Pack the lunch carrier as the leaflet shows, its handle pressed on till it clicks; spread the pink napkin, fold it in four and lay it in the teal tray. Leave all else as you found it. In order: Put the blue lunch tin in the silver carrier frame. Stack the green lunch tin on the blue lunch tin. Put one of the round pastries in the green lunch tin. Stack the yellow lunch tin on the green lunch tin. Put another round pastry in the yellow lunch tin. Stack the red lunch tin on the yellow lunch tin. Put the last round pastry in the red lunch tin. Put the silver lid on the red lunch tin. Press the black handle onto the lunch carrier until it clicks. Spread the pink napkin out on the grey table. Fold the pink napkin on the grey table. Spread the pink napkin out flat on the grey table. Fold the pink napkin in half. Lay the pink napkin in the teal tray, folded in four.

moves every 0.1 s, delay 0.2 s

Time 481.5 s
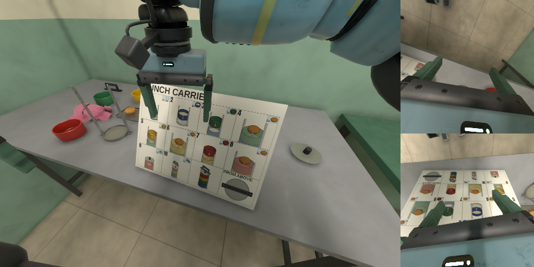C542 R491545315499600501401499514110e559506280 L401560292500600500401500513110e362513226 E508542

hold
R500498500 L500498500
R500492500e500500502 L500493500e499495500
R500485499e499497503 L500486500e499488500
R500479499501500500500e498492502 L500479500501500500500e499483499
R500475500e497488500 L500475499e500481499
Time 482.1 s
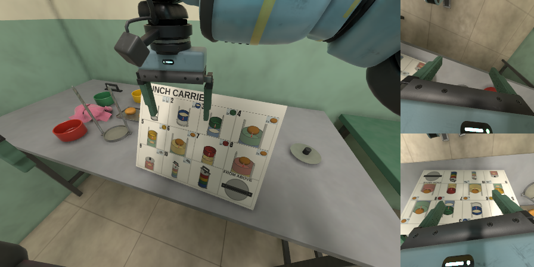C542 R491544316499600501401499514110e559507281 L401560293500600500401500513110e362514227 E508542

R499474500e496485499 L500475499e500480500
R499476500e497483498 L500476500e500480501
R500480500e498483498 L500480501e499481501
R501480500e499483498 L500480500e499481500
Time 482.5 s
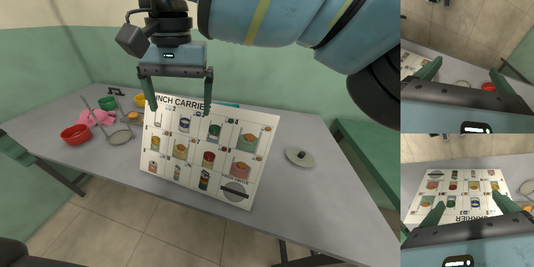C542 R491542318499600502401499514110e558511284 L402558295500600501401500513110e362515229 E508542

R500479500e498483498 L500479500e499480499
R500479500501500500500e498482497 L500479500e499479499
R500480499e498481497 L500480500e499480499
R500478499e497481496 L500479500501500500500e499479499
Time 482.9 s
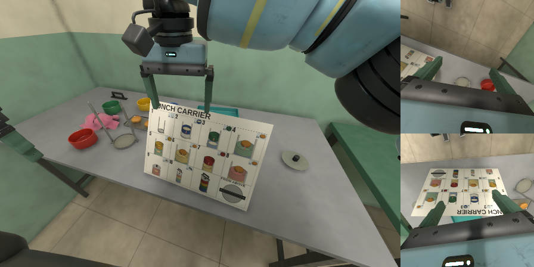C542 R492543321499600502401499514110e557513286 L402558298500600501401500513110e362516232 E508542

R500479500e496480495 L500479500e499477499
R500479500e496480495 L500479500500500500500e500476499
R500481500e496482495 L500481500e500477500
R500487501499500500500e496485495 L500485500499500500500e500478501
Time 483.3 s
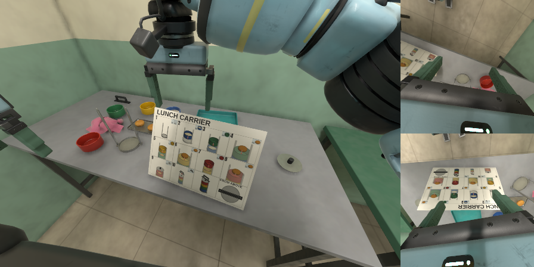C542 R493544325500600502401499514110e557515288 L403560302500600502401500513110e363517236 E508542

R500493502e497488496 L500491501e499480501
R500500502499500500500e498498499 L500499501499500500500
R500503501e499502501 L500502501
hold
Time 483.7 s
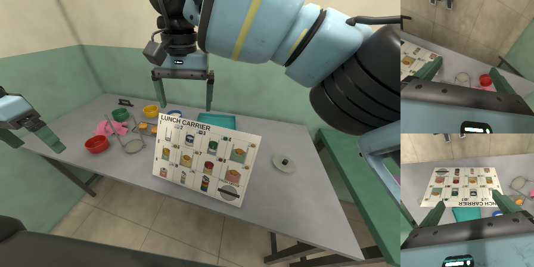C542 R493549331500600501401500514110e556519292 L403564308500600501401500513110e363517242 E508542

hold
hold
hold
R499499500500500501500
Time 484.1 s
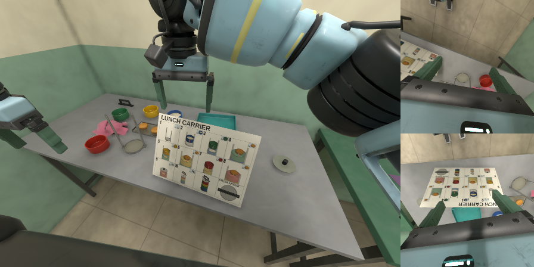C542 R493549331500600501401500514110e556519292 L403564308500600500401500513110e363516242 E508542

R498500500500501502500
R496500499500502502500
R494501499500503503500
R491501498499504505500e503499499
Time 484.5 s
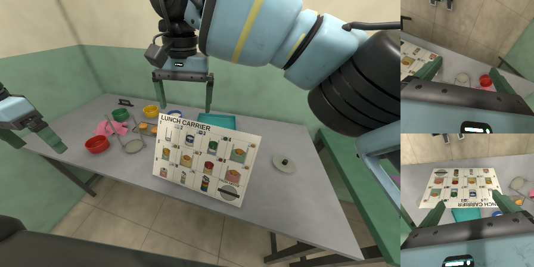C542 R493549331498600501401498515110e556519292 L403564308500600500401500513110e363516242 E508542

R489502498499505507500e506498499
R487501498499506508500e504499500
R485503497498507509500e504501501
R482500495497508511500e507500500
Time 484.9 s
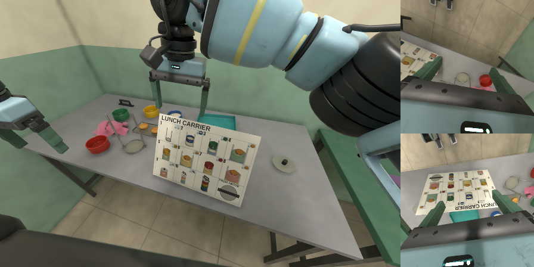C542 R489551330490599500403490521110e557519292 L403565308500600500401500513110e363516242 E508542

R481501494496510512500e508502501
R480500494495511513500e509503501
R478499493494512514500e508501501
R477498492492514515500e509501501
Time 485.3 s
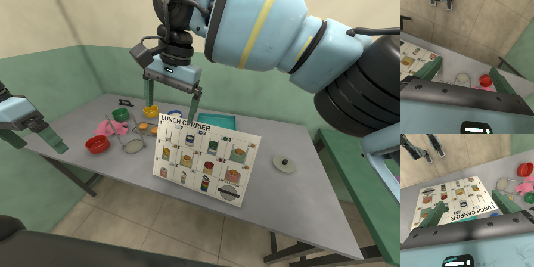C542 R481551328474596498409476535110e559520292 L403565308500600500401500513110e363516242 E508542

R476496491490515516500e511500500
R476493490488515517500e511503501
R476491490486517517500e511503501
R477489491483518518500e512503501
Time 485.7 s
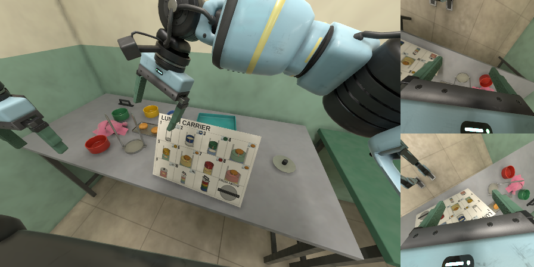C542 R471550325452587494426463556110e563520293 L403565308500600500401500513110e363516242 E508542

R478488491481519518500e512503501
R480483492478520518500e514503500
R482481494476520519500e515504500
R485479498474520520500e514505501
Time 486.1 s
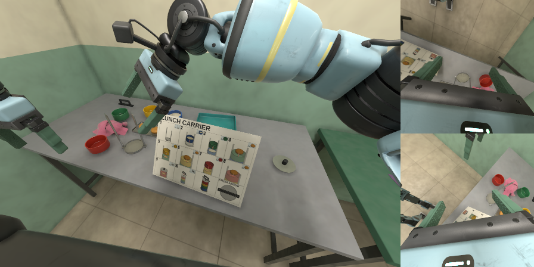C542 R461545321429569490455465582110e568521293 L403564308500600500401500513110e363516242 E508542

R489475501472520520500e516502499
R495472506470520521500e518504499
R501467511470520522500e520506499
R508464518470520523500e522507498
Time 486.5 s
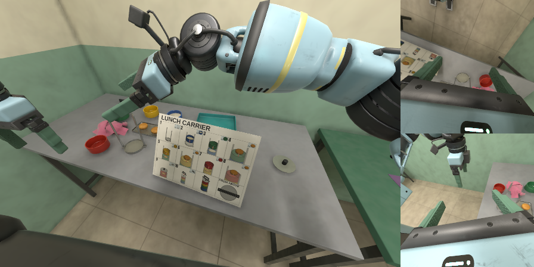C542 R456535320409541492489495599110e574522293 L403564308500600500401500513110e363516242 E508542

R517463526470521525500e525508497
R528461533471522526500e528507495
R539466540471523525500
R550469545473525525500
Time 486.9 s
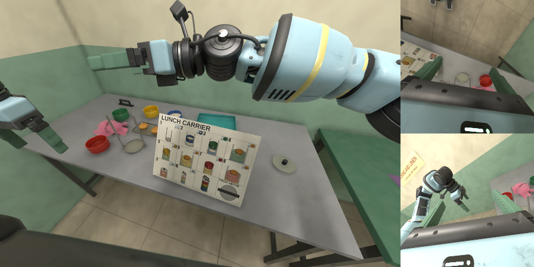C542 R461520329401507511513540591110e584525292 L403565308500600500401500513110e363516242 E508542

R560474547474526524500e534510489
R568484546474526521500e534509487
R575495544474527518500e535511485
R578508538474527515500e534513484
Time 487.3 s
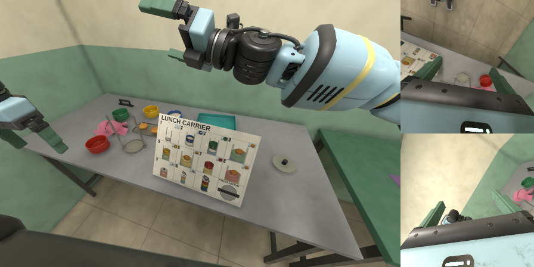C542 R484508348414484548519578560110e597528288 L403565308500600500401500513110e363517243 E508542

R578516530474525512500e532511482
R576525520474524510500e531510480
R574533511473522507500e529509479
R570541501472520505500e527509478
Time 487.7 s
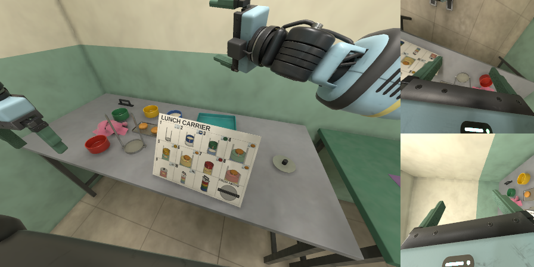C542 R517512363442494581516597518110e612533281 L403564308500600500401500513110e363516242 E508542

R566544492471518503500e527509476
R562546482471516501500e524508476
R559549474471515499500e523508475
R555547467472512497500e521507474
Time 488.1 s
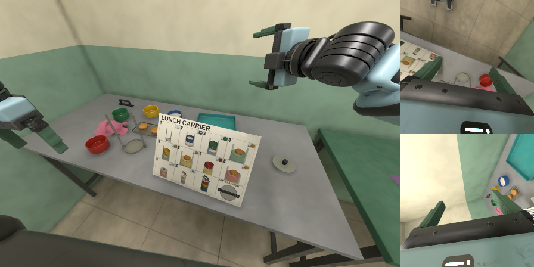C542 R547529362466527590507596474110e624537271 L403565308500600500401500513110e363516242 E508542

R552545462472510496500e520508474
R550542457473508494500e518507474
R548537455474505493500e516505474
R547531454475503492500e514504474
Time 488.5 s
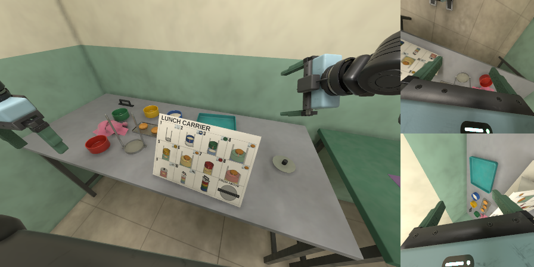C542 R570549347483563575503577436110e634541260 L403565308500600500401500513110e363516242 E508542

R545528455476501492500e512505476
R542523457478499492500
R541520458480497492500
R538515460482495493500
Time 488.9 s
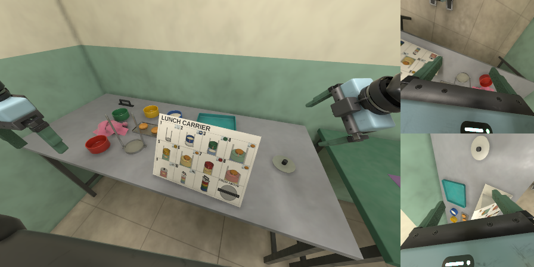C542 R590563327493587549508549413110e641543248 L403565308500600500401500513110e363516242 E508542

R535512463483495495500
R532509466484495496500
R528507469486495497500
R523505473488495498500
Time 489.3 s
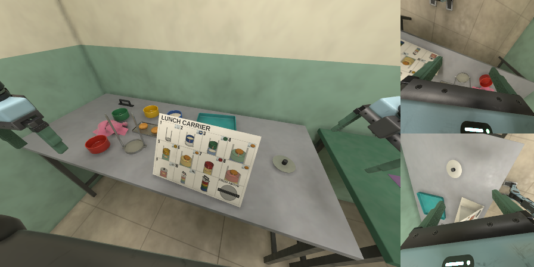C542 R606569310499597524517524404110e645544238 L403565308500600500401500513110e363516242 E508542

R520503477490495499500
R516502481491495499500
R512501484493497500500
R509501488495498500500
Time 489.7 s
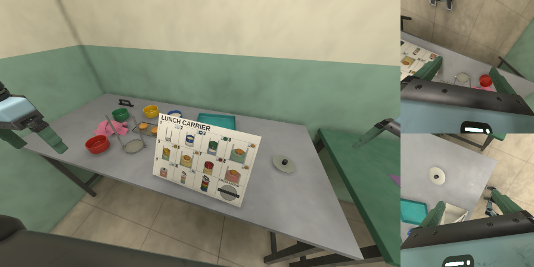C542 R616571299500600507525507404110e646545231 L403565308500600500401500513110e363516242 E508542

R506501492497498500500
R503500496498499500500
R501500498
hold
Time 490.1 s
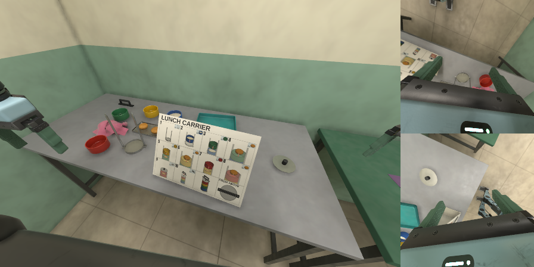C542 R619571294500600501529501404110e647545228 L403565308500600500401500513110e363516242 E508542

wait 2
B502501501
B506504505
B513507511
B521512516
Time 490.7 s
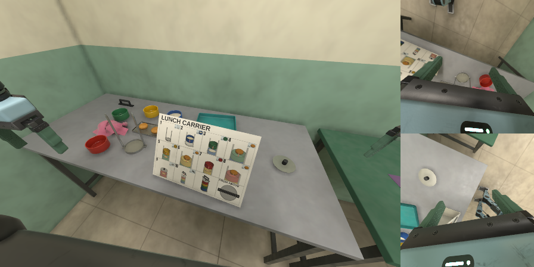C542 R619571294500600500529500404110e647545228 L403564308500600500401500513110e363516243 E508542

B529516521
B535520527
B540523532
B545527535
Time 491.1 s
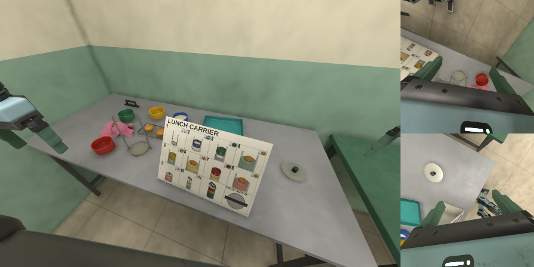C542 R619571294500600500529500404110e647545228 L403564308500600500401500513110e363516243 E508542

B550530539
B554532542
R499500502 B557534545
B559535546
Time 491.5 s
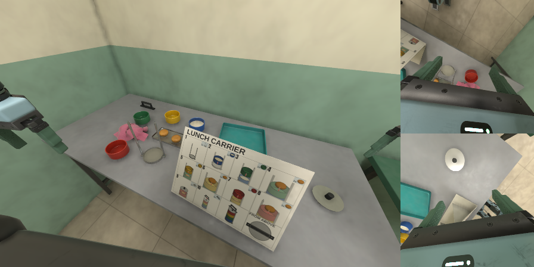C542 R619571294500600500529500404110e647545228 L403564308500600500401500513110e363516243 E508542

B561536548
B561537548
B561537548
B560536548
